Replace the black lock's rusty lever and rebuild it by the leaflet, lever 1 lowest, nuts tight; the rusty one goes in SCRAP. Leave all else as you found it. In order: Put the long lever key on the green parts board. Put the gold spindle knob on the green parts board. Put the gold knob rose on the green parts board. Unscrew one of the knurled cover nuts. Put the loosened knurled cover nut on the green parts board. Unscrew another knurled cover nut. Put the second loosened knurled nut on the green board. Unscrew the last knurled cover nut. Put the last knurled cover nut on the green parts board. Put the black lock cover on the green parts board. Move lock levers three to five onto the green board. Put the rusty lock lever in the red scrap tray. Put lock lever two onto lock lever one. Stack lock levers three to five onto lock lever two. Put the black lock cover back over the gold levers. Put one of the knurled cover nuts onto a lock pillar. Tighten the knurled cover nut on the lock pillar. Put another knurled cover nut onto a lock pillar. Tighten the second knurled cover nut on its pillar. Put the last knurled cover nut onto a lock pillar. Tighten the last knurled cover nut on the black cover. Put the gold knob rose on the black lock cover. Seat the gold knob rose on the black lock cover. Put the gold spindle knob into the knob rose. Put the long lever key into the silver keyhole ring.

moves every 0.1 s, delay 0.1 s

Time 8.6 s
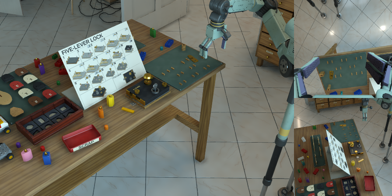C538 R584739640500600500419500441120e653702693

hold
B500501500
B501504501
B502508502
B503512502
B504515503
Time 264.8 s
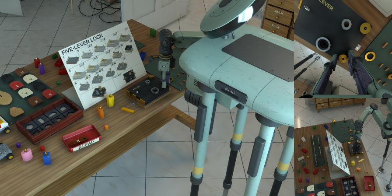C538 R525772624500600500508500600031e615725628

R500500500500442500500e501501500
R500500500500442500500e500500500
R500500500500442500500e500496499
R500500500500442500500
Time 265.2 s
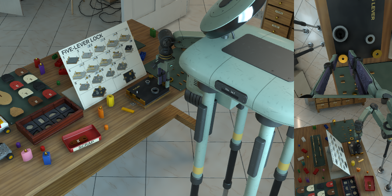C538 R525772624500600500432500573031e615724628

R500500500500443500500e500500500
R500500500500441500500e501501500
R500500500500441500500e501497499
R500500500500441500500e500500500
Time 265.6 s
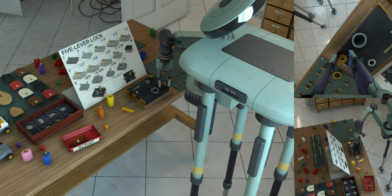C538 R525772624500600500401500488031e615725628

R500500500500442500500e500496499
R500500500500442500500e500499500
R500500500500442500500
R500500500500446500500
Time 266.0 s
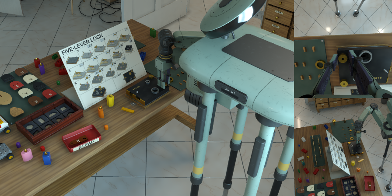C538 R525772624500600500434500425031e615724628

R500500500500464500500
hold
R500500500
hold
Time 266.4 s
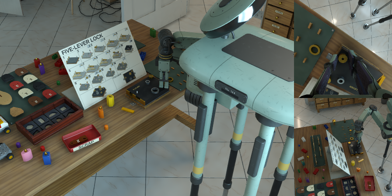C538 R525772624500600500480500402031e613730630

R500500500500500500483
R500500500500501500500
R500500500500506500500
R500500500500525500500
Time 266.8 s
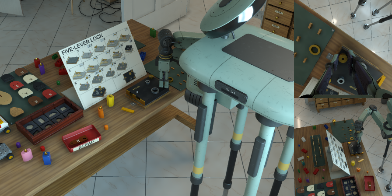C538 R525772624500600500477500403024e613729630

R500500499500545500500e504478493
R500500499500555500500
R500500499500558500500
R500500499500558500500
